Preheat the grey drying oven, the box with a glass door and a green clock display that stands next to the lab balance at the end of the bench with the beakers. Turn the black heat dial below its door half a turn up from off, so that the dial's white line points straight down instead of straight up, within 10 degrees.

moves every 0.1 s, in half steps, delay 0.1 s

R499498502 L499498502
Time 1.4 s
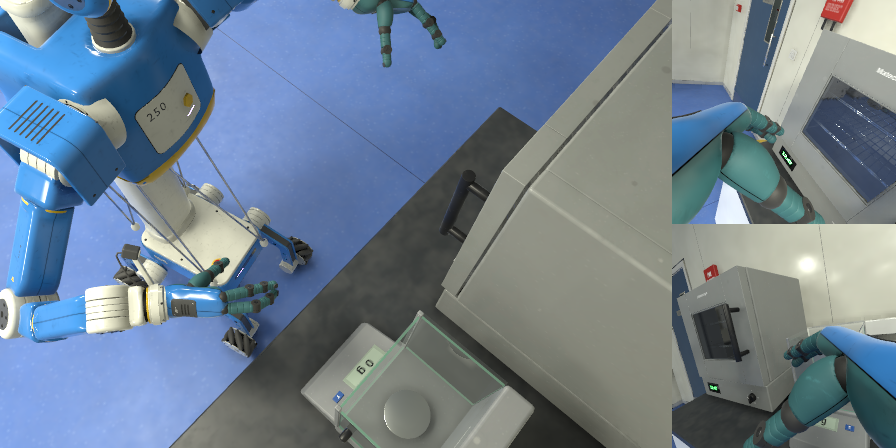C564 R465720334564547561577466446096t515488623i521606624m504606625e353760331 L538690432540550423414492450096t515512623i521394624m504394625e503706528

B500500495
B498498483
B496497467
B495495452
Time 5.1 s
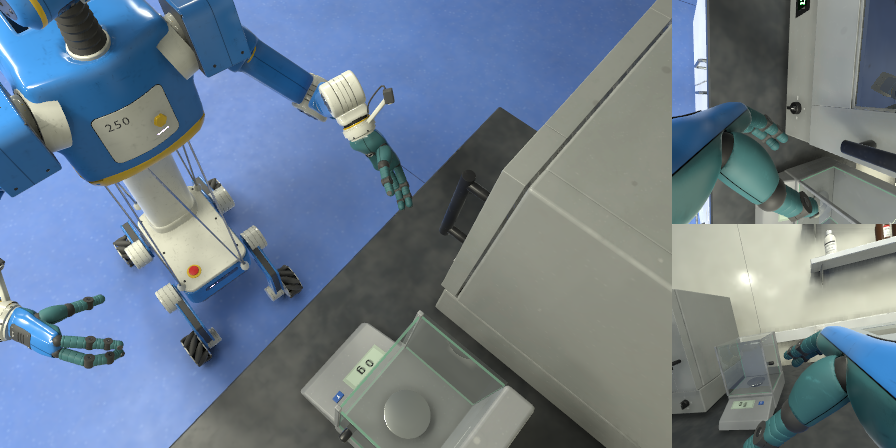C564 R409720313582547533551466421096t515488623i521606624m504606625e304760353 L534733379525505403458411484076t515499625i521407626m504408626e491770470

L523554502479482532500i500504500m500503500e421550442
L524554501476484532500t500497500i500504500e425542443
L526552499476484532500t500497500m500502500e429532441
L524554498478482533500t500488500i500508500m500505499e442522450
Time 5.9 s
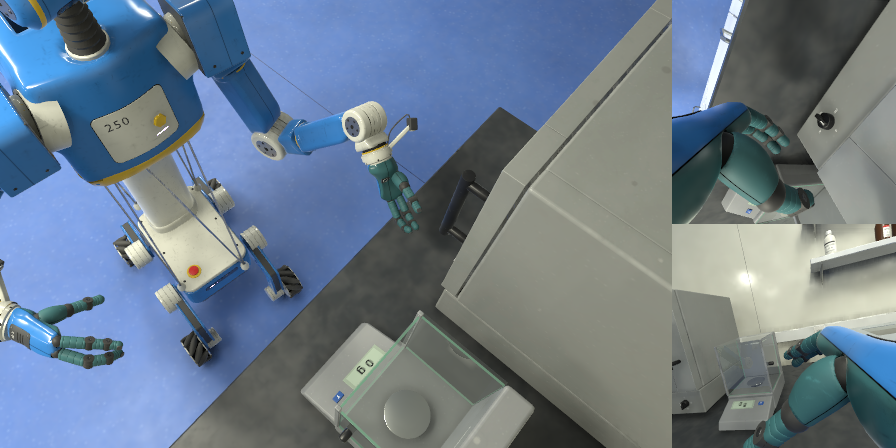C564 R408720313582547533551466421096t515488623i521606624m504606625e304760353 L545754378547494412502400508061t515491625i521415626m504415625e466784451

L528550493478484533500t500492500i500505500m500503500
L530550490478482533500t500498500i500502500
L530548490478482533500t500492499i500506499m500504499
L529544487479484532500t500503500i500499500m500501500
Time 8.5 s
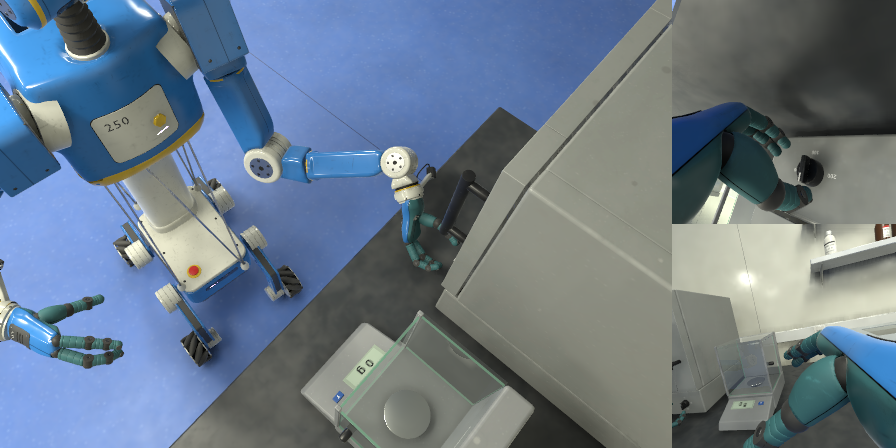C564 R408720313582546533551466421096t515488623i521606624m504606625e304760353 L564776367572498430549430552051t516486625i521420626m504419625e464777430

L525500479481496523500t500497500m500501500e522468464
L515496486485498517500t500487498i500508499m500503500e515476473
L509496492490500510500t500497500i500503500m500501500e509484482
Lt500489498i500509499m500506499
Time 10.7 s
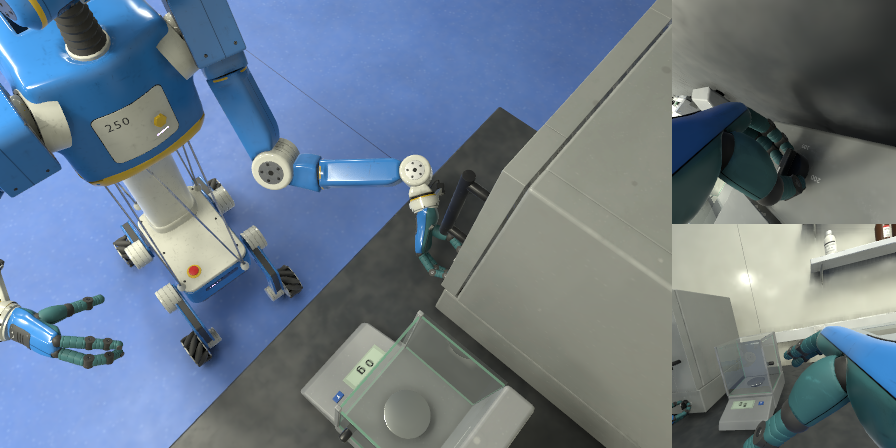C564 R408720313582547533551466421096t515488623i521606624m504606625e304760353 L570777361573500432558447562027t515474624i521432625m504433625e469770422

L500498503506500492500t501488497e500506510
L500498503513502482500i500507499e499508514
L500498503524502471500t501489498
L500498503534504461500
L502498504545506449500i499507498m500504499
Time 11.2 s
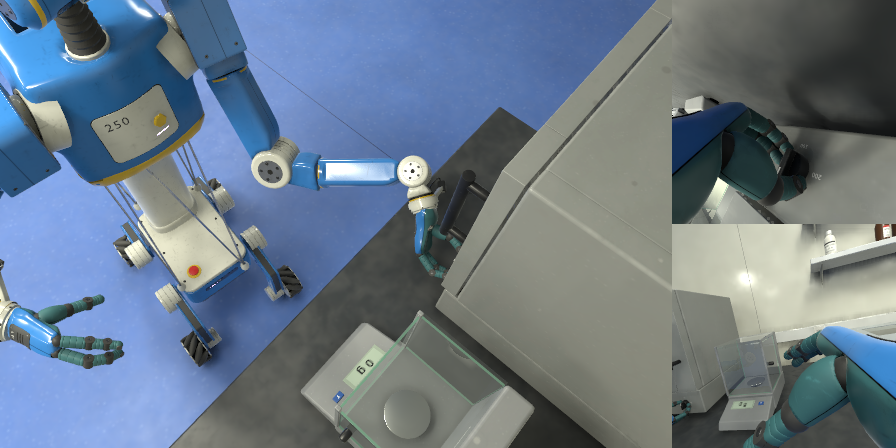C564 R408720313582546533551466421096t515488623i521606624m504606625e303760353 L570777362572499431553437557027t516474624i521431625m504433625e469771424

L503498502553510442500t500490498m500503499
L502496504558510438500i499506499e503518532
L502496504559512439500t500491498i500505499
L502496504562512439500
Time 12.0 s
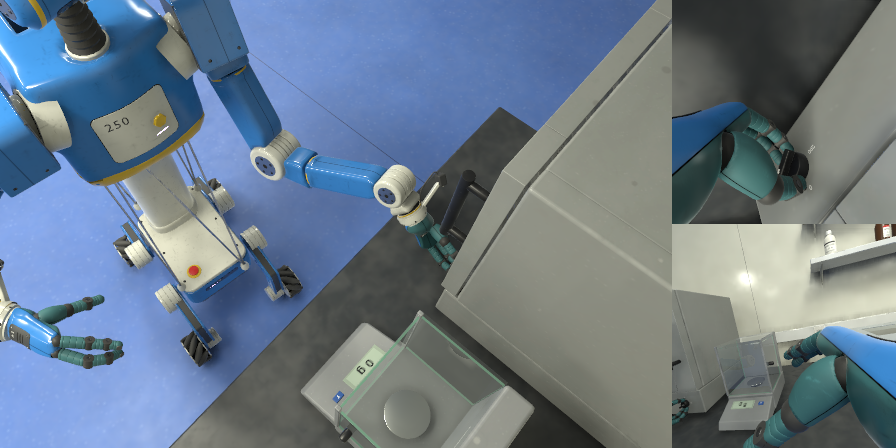C564 R408720313582546533551466421096t515488623i521606624m504606625e304760353 L570777362561504421486402485028t515474624i521431625m504433625e468777433

L500494503566510447500
L500494500568508448500e513502519
L500494500568508448500
L498494499568508448500e537494534
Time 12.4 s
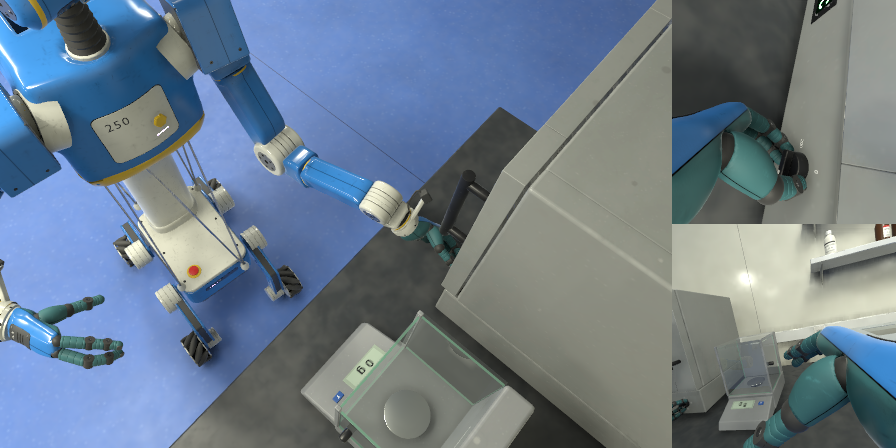C564 R408720313582546533551466421096t515488623i521606624m504606625e303760353 L570777362559518421452430447028t515474624i521431625m504433625e470778437

L498494499570506449500
L497496500568504451500
L497496498570502452500
L497496498571500451500
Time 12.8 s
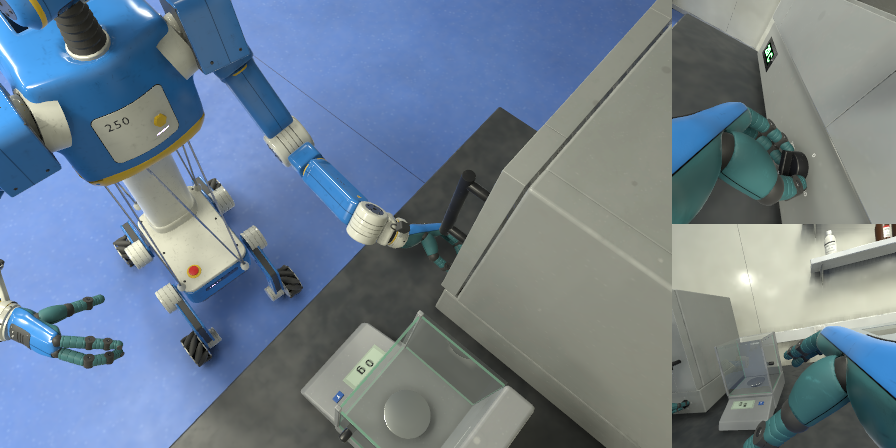C564 R408720313582547533551466421096t515488623i521606624m504606625e304760353 L569777361565532431433480428028t516474624i521431625m504433625e476777442

L497496498570498452500
L497498498562498456500
L498498499552498464500
L497498500537498473500
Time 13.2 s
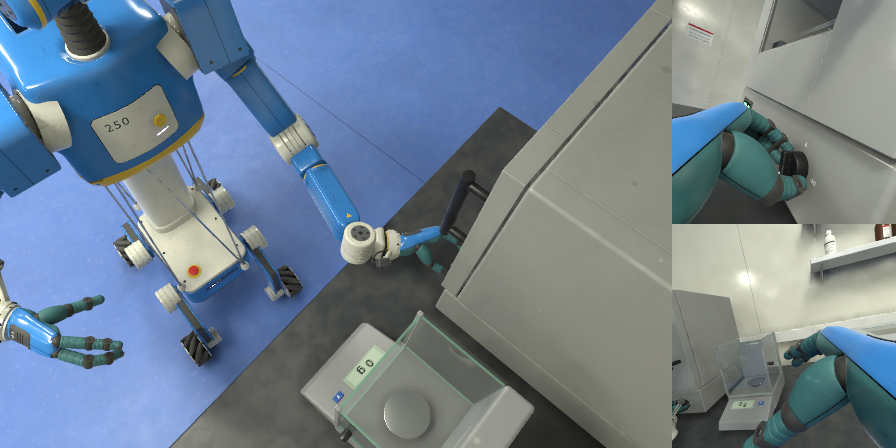C564 R408720313582547533551466421096t515488623i521606624m504606625e303760353 L569777361577537448437536431028t516474624i521431625m504433625e479775443

L499498502527498480500
L499498502516498489500
Lt498491498i499506499
hold
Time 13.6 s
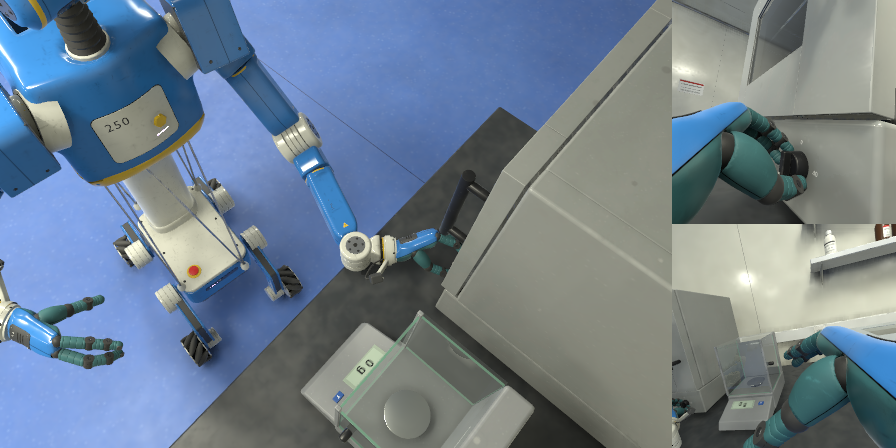C564 R408720313582546533551466421096t515488623i521606624m504606625e303760353 L569777361583535457445558440028t516475624i521431625m504433625e480774443

hold
Lt500495499i500503499m500502499
Lt501500500i501500500m500501500
Lt501502500i500498500m500498500
Lt500504500i500496500m500495500
Lt500505500i500494500m500493500
hold
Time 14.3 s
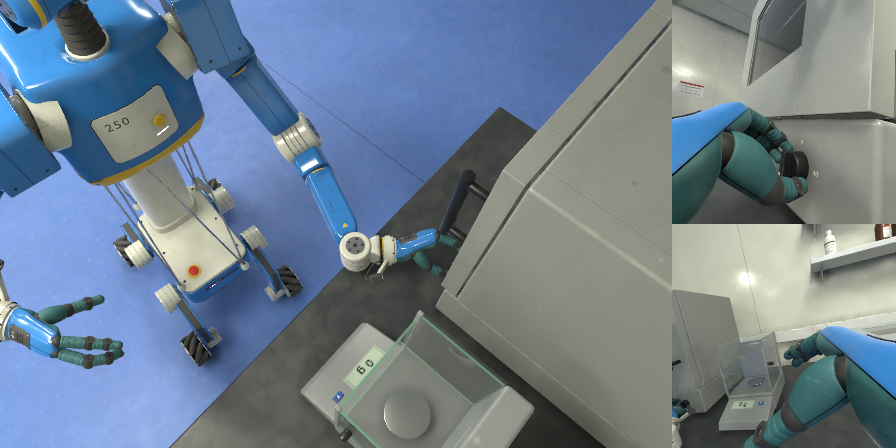C564 R408720313582546533551466421096t515488623i521606624m504606625e303760353 L569777361583535457445558440034t516478624i521428625m504430625e480774443

Lt500502500i500499500
hold
L495498506t499503500i500498500m501497500
L488498513
L477496525t500506500i500495500m500495500
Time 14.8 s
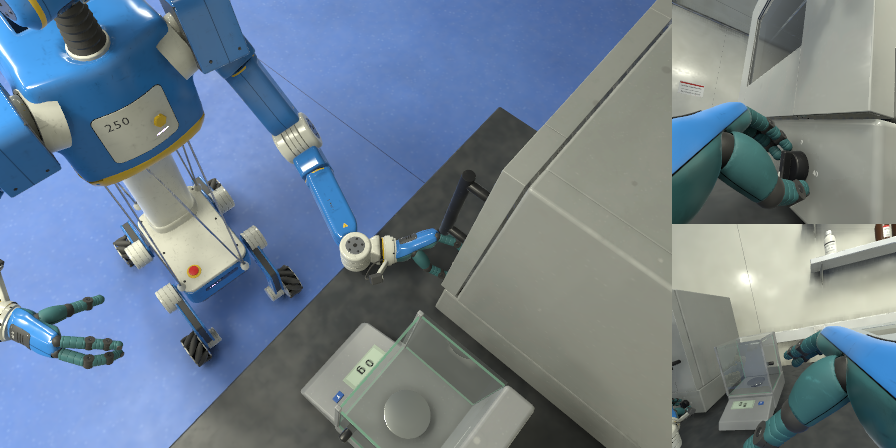C564 R408720313582546533551466421096t515488623i521606624m504606625e303760353 L569777361583535457445558440041t516481624i521425625m504425626e480774443

L463492537
L449488552t500506500i500494500m500494500
L437480563e473530570
L431472566t500506500i500494500m500494500
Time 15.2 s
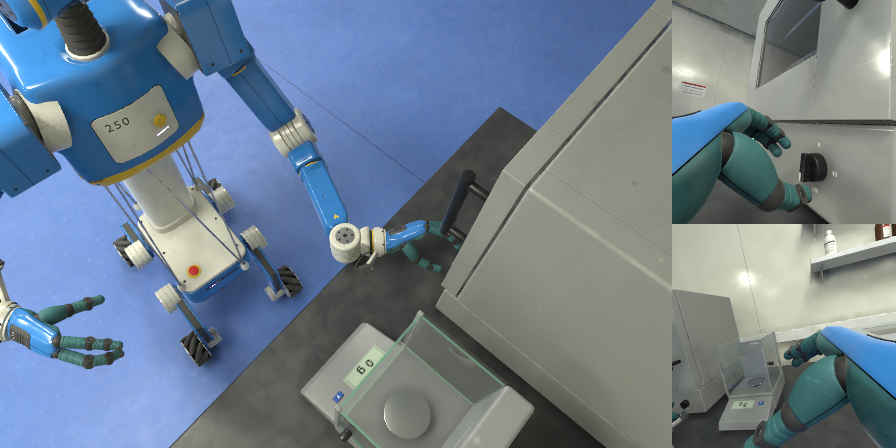C564 R408720313582546533551466421096t515488623i521606624m504606625e304760353 L562776368583535457444558440052t515487624i521420625m504419626e477778450

L434468563
L449474549
L474484525
L494494508
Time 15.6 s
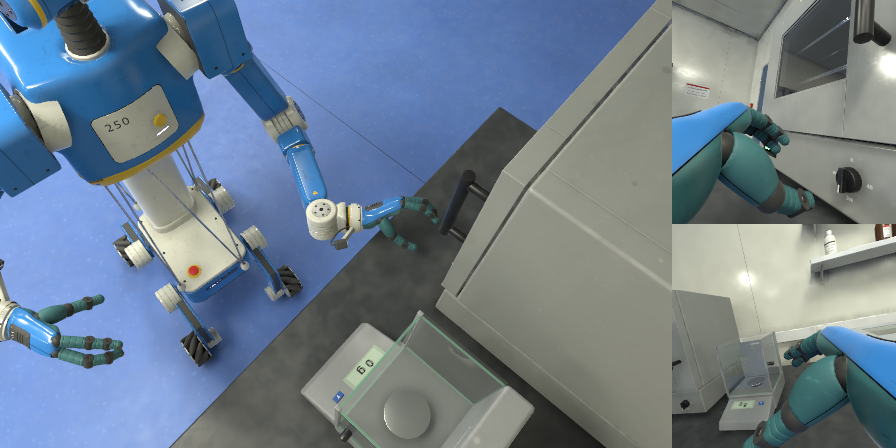C564 R408720313582546533551466421096t515488623i521606624m504606625e304760353 L550771379583535457444558441063t515492624i521414625m504414626e471783463

hold
hold
hold
hold
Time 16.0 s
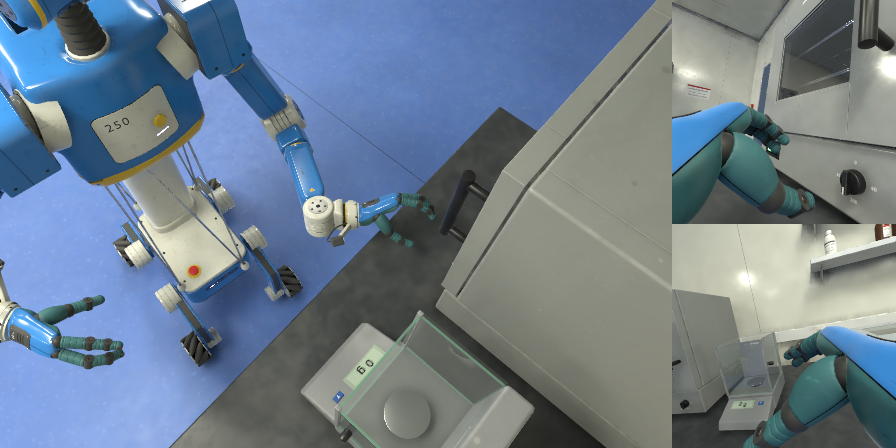C564 R408720313582547533551466421096t515488623i521606624m504606625e304760353 L549771380583535457445558440064t515492624i521414625m504414626e470784464

hold
hold
hold
hold
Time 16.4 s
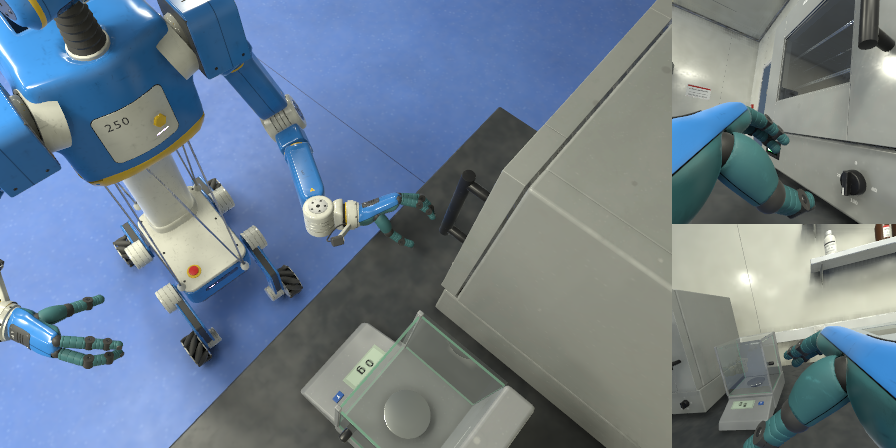C564 R408720313582547533551466421096t515488623i521606624m504606625e304760353 L549770380583535457445558440064t515492624i521414625m504414626e470784464

hold
hold
hold
hold
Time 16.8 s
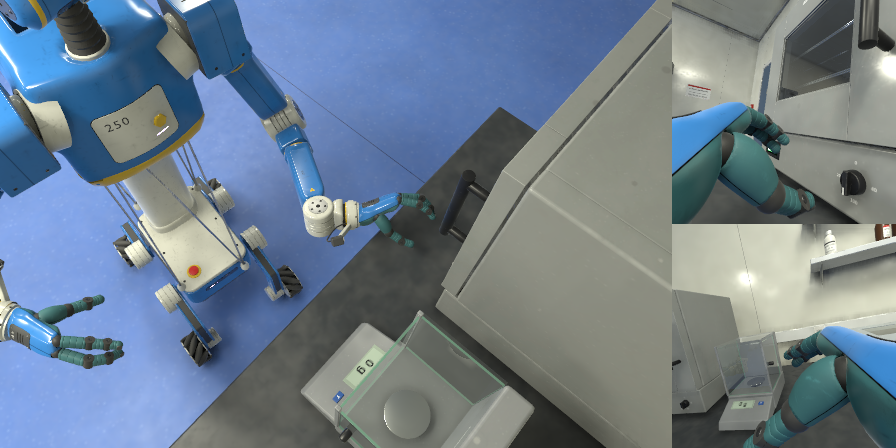C564 R408720313582547533551466421096t515488623i521606624m504606625e304760353 L549770380583535457445558440064t515492624i521414625m504414626e470784464

done
